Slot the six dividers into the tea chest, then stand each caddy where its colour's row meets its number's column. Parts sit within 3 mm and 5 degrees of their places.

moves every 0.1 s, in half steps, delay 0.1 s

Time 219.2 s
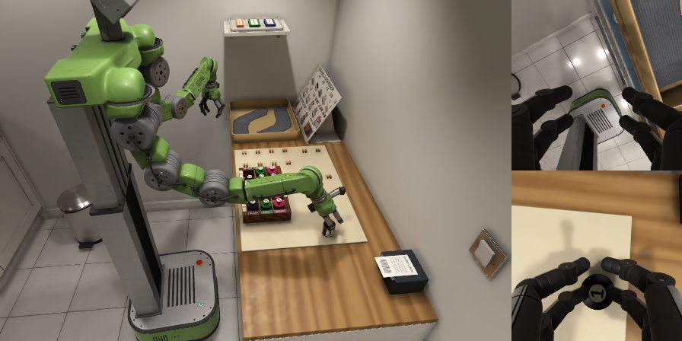C539 R573724453549586510520500402010t518486645i518512644m482517645r482484645e465677446 L446711633500600500592500461054t518535647i518465646m482465646r482535647e413665565

R471434526500496500500
R448432547500494500500
R433440564500492500500
R426456572500490502500
R421468577500488502500
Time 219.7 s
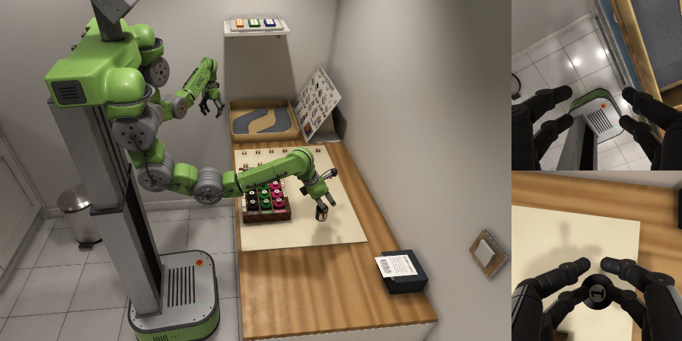C539 R564708463549586512525500403010t518486645i518512644m482517645r482484645e459677449 L446711633500600500592500461054t518535647i518465646m482465646r482535647e413665565

R421476577500488502500
R419484577500488502500
R420488579500486502500
R418490579500484502500
R418492579500484500500
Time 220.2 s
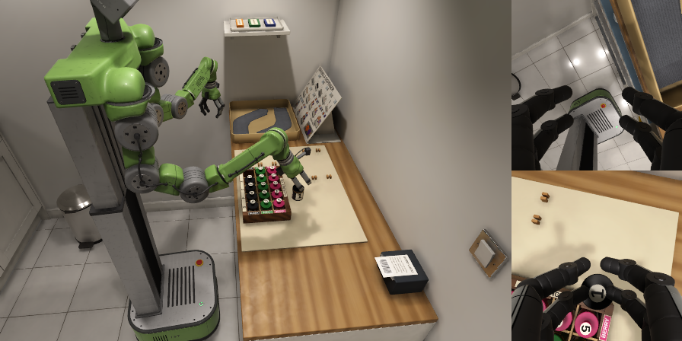C539 R545703482547586517534500406010t518486645i518512644m482517645r482484645e446680454 L446711633500600500592500461054t518535647i518465646m482465646r482535647e413665565

R418496579502484500500
R420498579502486502500
R419498577500486502500
R419498577500486502500
R417500577500488502500
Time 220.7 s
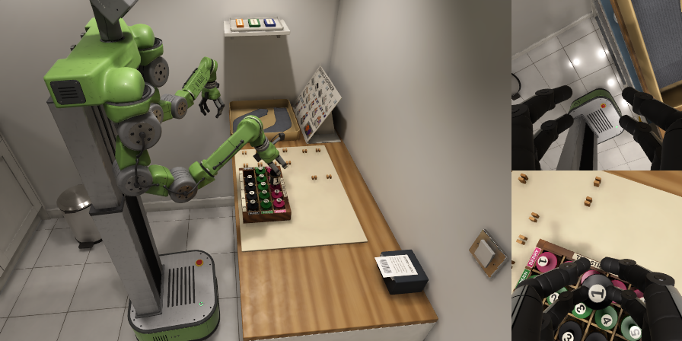C539 R522701506545586523547499412010t518486645i518512644m482517645r482484645e435682456 L446711633500600500592500461054t518535647i518465646m482465646r482535647e413665565

R419504577500490500500
R421510577502492500500
R425516572502492502500
R443524552
R465528531500496500500
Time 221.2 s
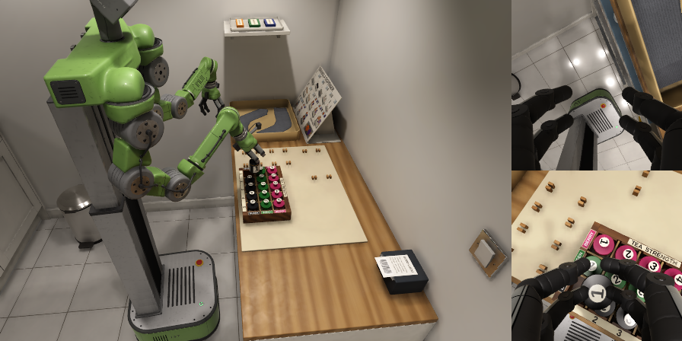C539 R503703525543586527554499416010t518486645i518512644m482517645r482484645e428683458 L446711633500600500592500461054t518535647i518465646m482465646r482535647e413665565

R484520513
R494506501502498502500
hold
hold
hold
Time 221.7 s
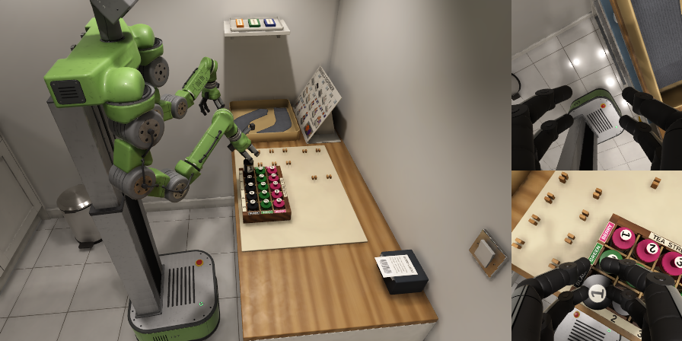C539 R497708532541587528556500417010t518486645i518512644m482517645r482484645e427684458 L446711633500600500592500461054t518535647i518465646m482465646r482535647e413665565

hold
hold
R500496498
hold
hold
hold
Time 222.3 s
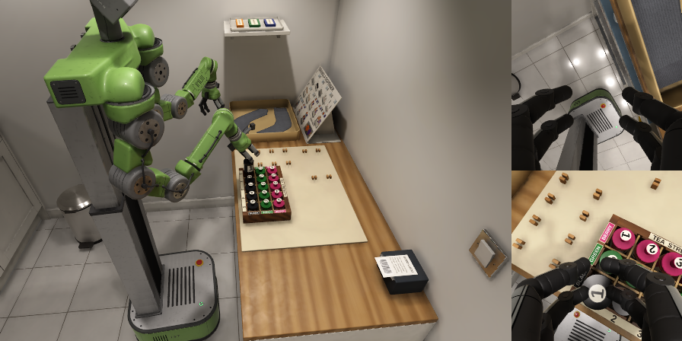C539 R497707532541587528557500417010t518486645i518512644m482517645r482484645e427684459 L446711633500600499592500461054t518535647i518465646m482465646r482535647e413665565

R497500496
R497502496m500496499r500504499
Rm500495499
Rr500505499
R498498498
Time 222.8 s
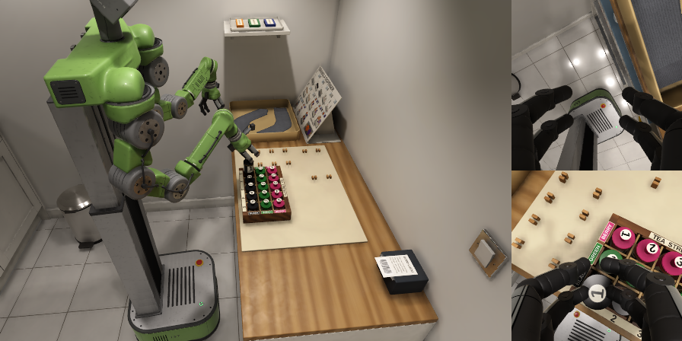C539 R497708531541587528556500417010t518486645i518512644m482517645r482484645e427685458 L446711633500600500592500461054t518535647i518465646m482465646r482535647e413665565

hold
hold
R500504498
R502510498m500495498r500505498
R502518498
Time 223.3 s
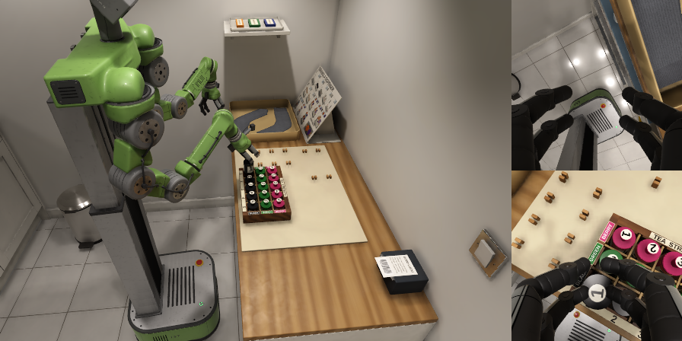C539 R497708532541587528556500417010t518486645i518512644m482516646r482484646e427685458 L446711633500600500592500461054t518535647i518465646m482465646r482535647e413665565

R499524496
R497532496
R498538498
R498538498
R498536498
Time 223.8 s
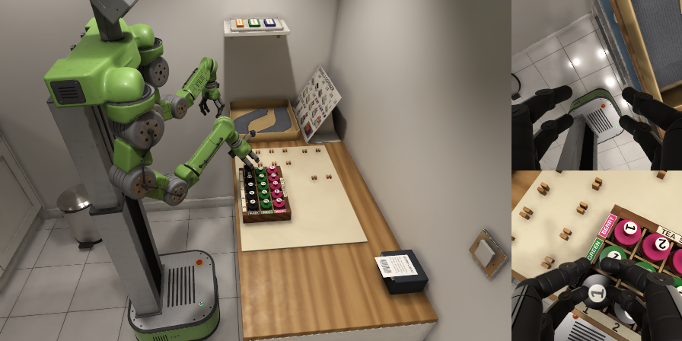C539 R497717532541587528556500417010t518486645i518512644m482516645r482484645e426687457 L446711633500600500592500461054t518535647i518465646m482465646r482535647e413665565

R497530496
R499520496
hold
R498500498
hold
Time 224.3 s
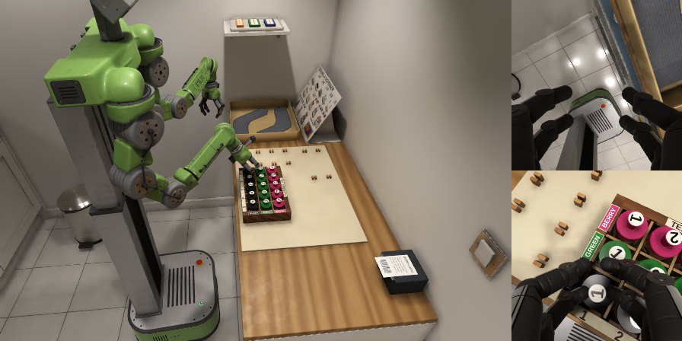C539 R497723532541587528556500417010t518486645i518512644m482516645r482484645e425689455 L446711633500600500592500461054t518535647i518465646m482465646r482535647e413665565

hold
Rm500496499
R500496498t500495501i500505501m500501500r500499500
Rt500486502i500515502m500511501r500489501
Rt500480501i500522502m500517501r500482501
R497496496t500484501i500519502m500516501r500483501
R497492496
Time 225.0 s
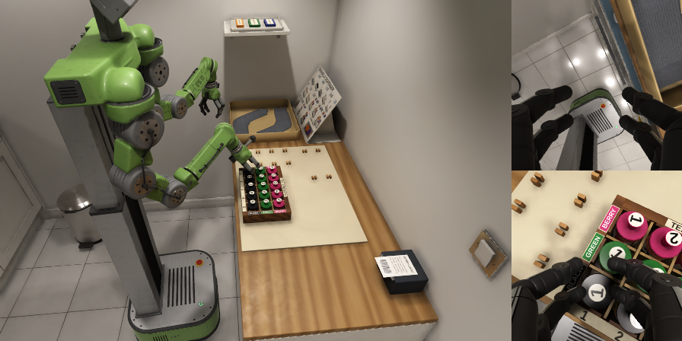C539 R497722532541587528556500417026t518478646i518519645m482521646r482479646e425688456 L446711633500600500592500461054t518535647i518465646m482465646r482535647e413665565

R498478498i500505500
R496462499
R485440495
R472424493
R464418493
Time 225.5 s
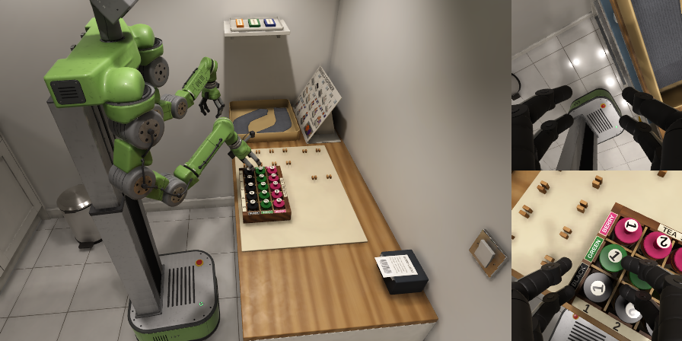C539 R496714531541587529557500417053t518465647i518535647m482534647r482465647e425687456 L446711633500600499592500461054t518535647i518465646m482465646r482535647e413665565

R462422491
R466436492
R476454494
R487478496
hold
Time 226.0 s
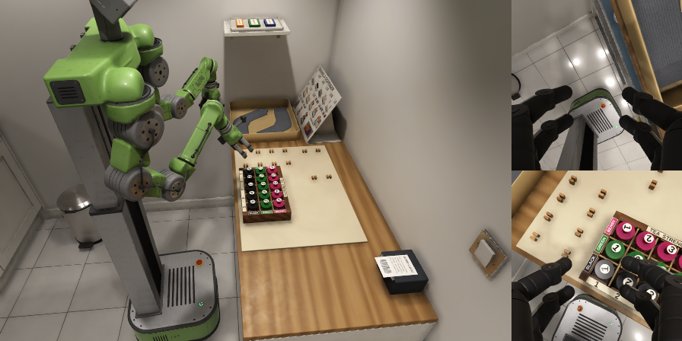C539 R487696530541586529557500418053t518465647i518535646m482534647r482465647e424682457 L446711633500600500592500461054t518535647i518465646m482465646r482535647e413665565

hold
hold
hold
hold
hold
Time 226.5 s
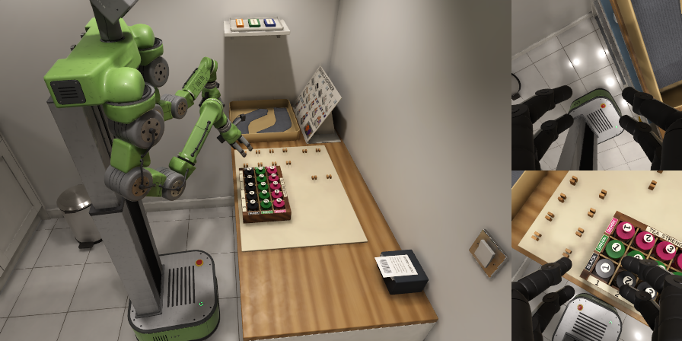C539 R487696530541587528557500417053t518465647i518535646m482534647r482465647e425681457 L446711633500600499592500461054t518535647i518465646m482465646r482535647e413665565

hold
hold
hold
hold
hold
